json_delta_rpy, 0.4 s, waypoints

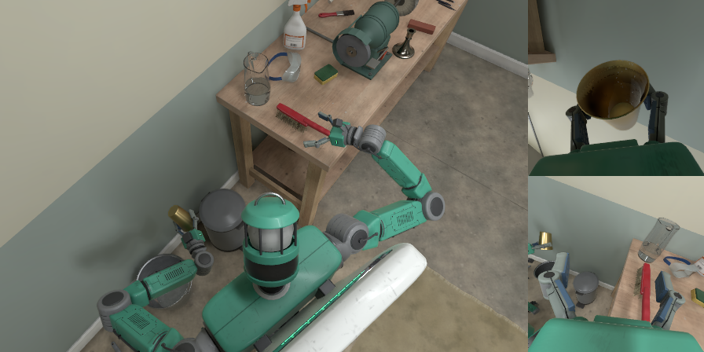R 373 -456 1107, 86 40 -30, 43 -90 3, 116. L 533 56 774, 98 -21 -6, 17 91 -39, 66. Base. Camera -137 146 2176, 38 -29 -88, -63 -78 -2

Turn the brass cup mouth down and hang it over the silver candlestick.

{"right": {"position": {"x": 13.4, "y": 60.0, "z": 15.0}, "rotation": {"roll": -2.1, "pitch": 5.0, "yaw": 4.4}}, "left": {"position": {"x": -20.9, "y": -105.2, "z": 102.7}, "rotation": {"roll": 4.1, "pitch": -11.6, "yaw": -9.0}, "grip": 0.49}, "base": {"forward": 0.0, "left": 0.2, "turn_left": 0.0}}
